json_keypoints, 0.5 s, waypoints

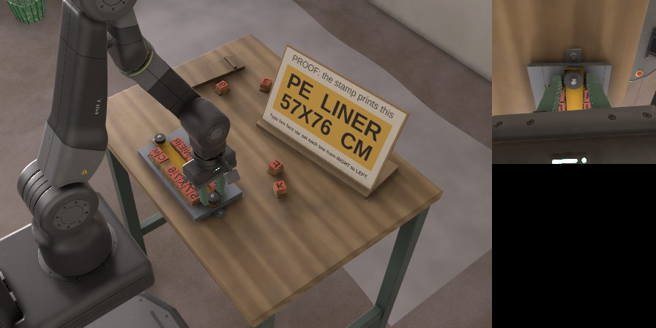R 363 -62 46, 1 0 -100, -100 -7 -1, 35. Base. Camera -72 -790 1114, 39 53 -75, 81 -59 0
{"arm": {"points": [362.6, -61.6, 166.3, 390.7, -59.7, 46.5, 336.1, -63.7, 46.1]}, "base": [0.0, 0.0, 0.000]}

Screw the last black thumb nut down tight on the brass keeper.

{"arm": {"points": [362.6, -60.5, 166.3, 373.7, -35.5, 46.3, 352.5, -85.9, 46.3]}, "base": [0.0, 0.1, 0.000]}
